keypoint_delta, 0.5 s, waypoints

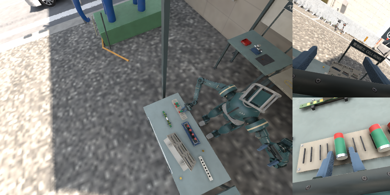R 328 1718 604, -71 64 -28, -37 0 93, 36. L 751 1097 -1, -89 7 -44, -44 -28 85, 110. Base. Camera 1743, -11 89 44, 99 12 0

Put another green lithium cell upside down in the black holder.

R500500500493500517507500483 B500500500
